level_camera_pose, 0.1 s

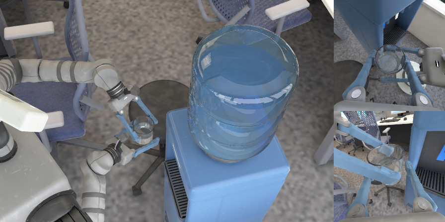R -59 1422 847, 61 34 71, 76 1 -65, 97. L -57 1384 842, 55 70 -46, -65 0 -76, 80. Camera 2227, 1 83 55, 100 -2 0
R485856462561534571576501435097 L486846461555570454435500424080

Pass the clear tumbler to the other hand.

R485856462561535571576500435098 L486846461555570454435501424070
